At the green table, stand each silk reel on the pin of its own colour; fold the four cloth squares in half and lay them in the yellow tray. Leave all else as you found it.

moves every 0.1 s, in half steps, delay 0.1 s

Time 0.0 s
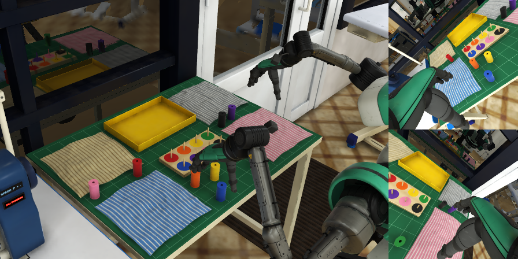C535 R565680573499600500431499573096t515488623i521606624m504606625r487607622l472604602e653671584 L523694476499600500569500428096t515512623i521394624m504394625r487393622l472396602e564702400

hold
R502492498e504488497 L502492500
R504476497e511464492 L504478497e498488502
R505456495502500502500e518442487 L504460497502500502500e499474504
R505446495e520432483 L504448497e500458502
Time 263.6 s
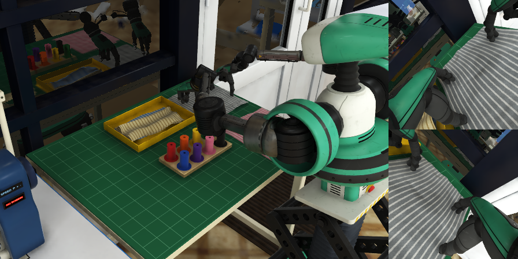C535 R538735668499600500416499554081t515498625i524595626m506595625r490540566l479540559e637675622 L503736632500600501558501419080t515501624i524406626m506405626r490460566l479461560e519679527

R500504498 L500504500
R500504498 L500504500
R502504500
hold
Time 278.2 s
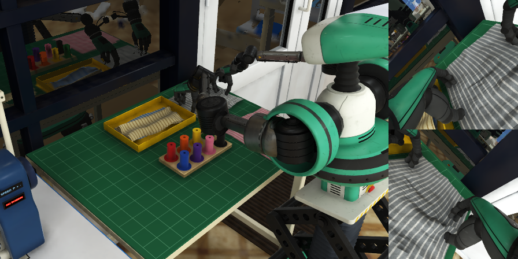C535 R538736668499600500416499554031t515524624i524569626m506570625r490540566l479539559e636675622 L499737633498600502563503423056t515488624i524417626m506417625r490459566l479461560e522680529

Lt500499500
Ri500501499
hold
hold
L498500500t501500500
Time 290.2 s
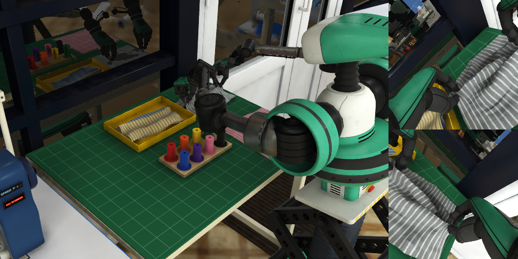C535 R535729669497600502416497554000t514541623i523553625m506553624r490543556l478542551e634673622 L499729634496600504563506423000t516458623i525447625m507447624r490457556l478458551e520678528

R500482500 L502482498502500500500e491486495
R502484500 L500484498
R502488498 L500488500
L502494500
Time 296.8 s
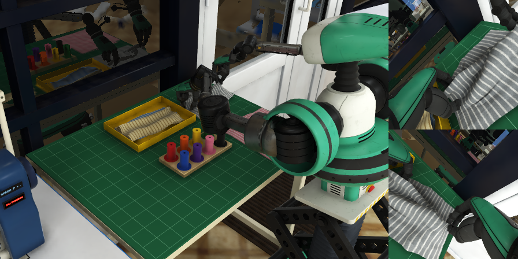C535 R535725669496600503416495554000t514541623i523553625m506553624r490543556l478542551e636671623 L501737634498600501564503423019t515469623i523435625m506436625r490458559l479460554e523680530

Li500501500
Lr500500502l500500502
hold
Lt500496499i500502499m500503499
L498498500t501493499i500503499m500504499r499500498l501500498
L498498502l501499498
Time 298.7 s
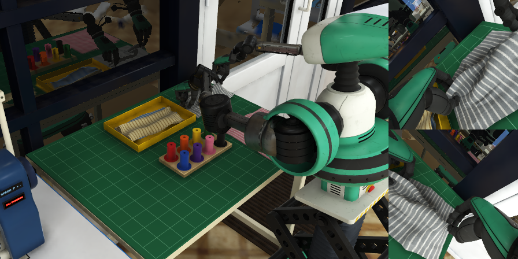C535 R535725669496600503416495554000t514541623i523553625m506553624r490543556l478542551e636671623 L500737635498600501564503423005t516461622i523440624m506442624r490459558l479460553e524680531

Lt500498500i500501500m500501500r499499499l500499499
L500500502l500499499
Li500502500r500499499
L498498502t500497500m500502500r500499499
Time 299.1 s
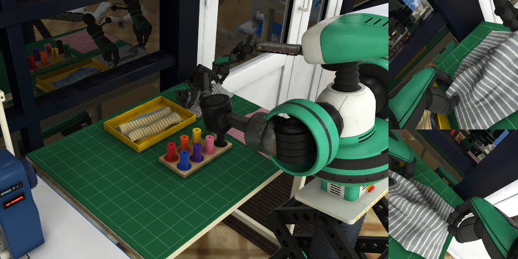C535 R535725669496600503416495554000t514541623i523553625m506553624r490543556l478542551e636671623 L500737635498600501564503423004t516460623i523440625m506443624r490458557l478459551e525680531

Lt500497499
L498500500i500502500m500502500
L498500500t500497499i500503500m500502500
L498500502
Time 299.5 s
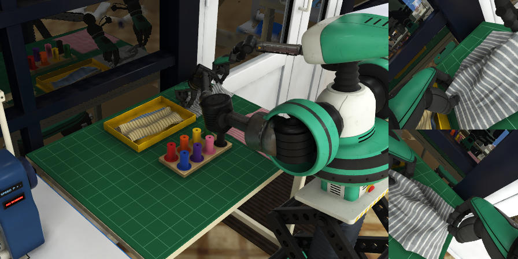C535 R535725669496600503416495554000t514541623i523553625m506553624r490543556l478542551e636671623 L500737636498600502564503423002t516460623i523441625m506444624r490457556l478459551e525679532

Lt500496499m500502499
Lm499502499
Lt500495499
hold
Li499502499m500503499
Lt500495498i499503499
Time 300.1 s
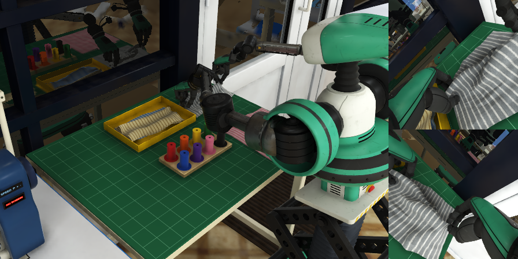C535 R535725669496600503416495554000t514541623i523553625m506553624r490543556l478542551e636671623 L499737636498600501564503423000t516459623i523443625m506445625r490457556l478459551e526679532

Lt501489496i499506498m500506498
Lt502483493i499509497m500509496
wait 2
L500498500
L500494500t501483493
L502488498
L502484498i498509497
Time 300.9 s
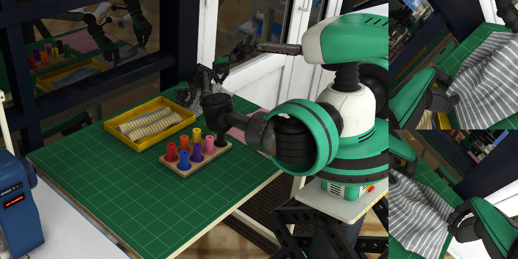C535 R535725669496600503416495554000t514541623i523553625m506553624r490543556l478542551e636671623 L500736636498600501564503423000t516459623i524443625m507445625r490457556l478459551e525679532

L502482498
L502482498
L500478498t502482493m499509496
L502476498
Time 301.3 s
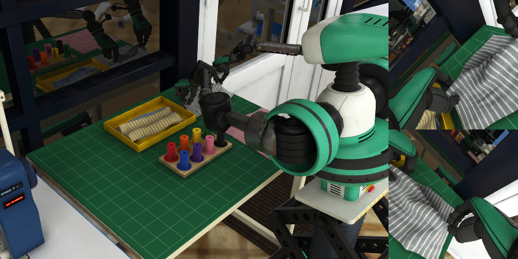C535 R535725669496600503416495554000t514541623i523553625m506553624r490543556l478542551e636671623 L500732636498600501564503423000t516459623i523443625m507445625r490457556l478459551e524678531

L502476498
L502476498m498510495
L502478498e493484497
L502482498
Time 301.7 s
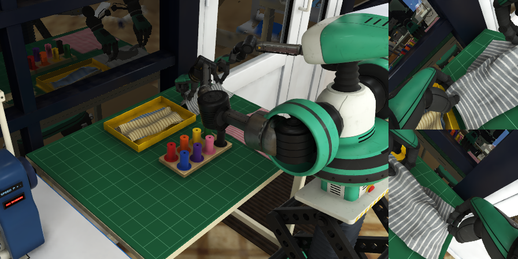C535 R535725669496600503416495554000t514541623i523553625m506553624r490543556l478542551e636671623 L500727635498600502564503423000t516459623i523443625m506444625r490457556l478459551e523676531

L500486498
L500492498
L500496500
hold
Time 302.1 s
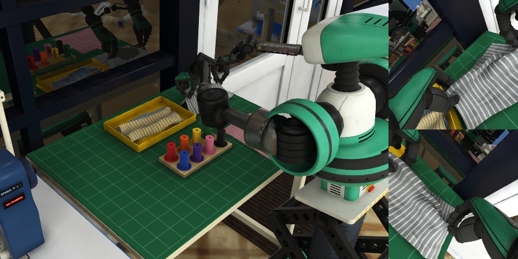C535 R535725669496600503416495554000t514541623i523553625m506553624r490543556l478542551e636671623 L500725635498600502564503423000t515459623i523443625m505445625r490457556l478459551e522674530

hold
hold
R500496498 L502496498
R500490498 L502490498
R502484500502500500500 L500484498
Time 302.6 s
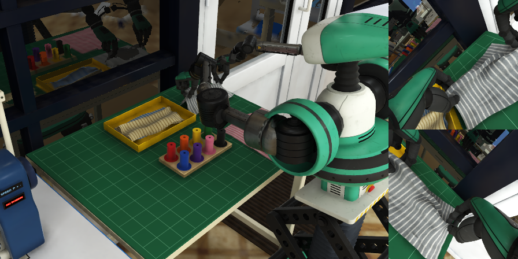C535 R535724669496600503416495554000t514541623i523553625m506553624r490543556l478542551e636671623 L500725635498600501564503423000t515459623i523443625m505445625r490457556l478459551e522674530

R504480499 L502480498502502502500
R504474497502500502500 L501474496
R502468498 L501468496502502502500
R504462497502500502500 L503462495502502502500
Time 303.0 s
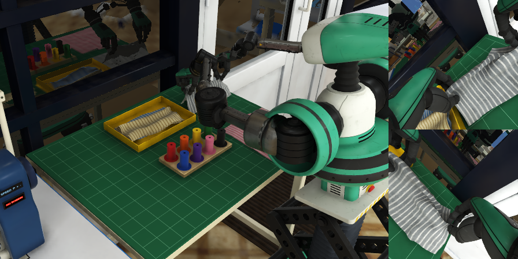C535 R536720669495600504416494553000t514541623i523553625m506553624r490543556l478542551e637670623 L500720634497600503563504422000t515459623i523443625m505445625r490457556l478459551e520673529

R504460497 L505460495503502504500i499510496
R506454497502500502500 L503454492505502503500
R503448495504500501500 L503450492505502503500
R503444493505500503500 L502446490505502503500
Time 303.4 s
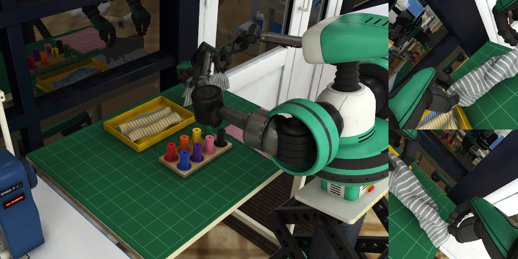C535 R537709668494600506416492553000t514541623i523553625m506553624r490543556l478542551e640666624 L501710633494600506561508421000t516459623i524443625m505444625r490457556l478459551e516669526

R503442492505498503500 L504444489503500506500e486472488
R501444490505498503500 L502444488503498506500
R498446488503498506500 L500448486505498503500
R493454481503498506500 L495454481505500503500
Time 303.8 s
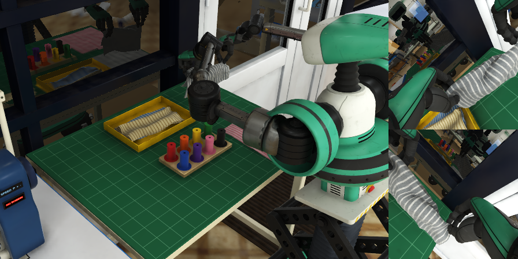C535 R537699667492599509416488552000t514541623i523553625m506553624r490543556l478542551e641663624 L502699631491599508561512422000t516459623i524443625m505444625r490457556l478459551e514665524

R488464475 L490462473503500504500
R481476466502500502500 L483476466
R474484461502500502500 L474488461502498502500
R469494456 L469496456
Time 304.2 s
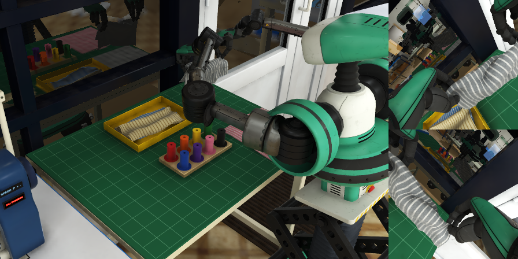C535 R533692660489599511416485551000t514541623i523553625m506553624r490543556l478542551e641660624 L498692624488599511561516423000t516459623i524443625m505444625r490457556l478459551e508663516

R467498454 L467498452e473498453
R467500454502500502500 L467498454
R469498456 L469498456
R474502459 L474502461
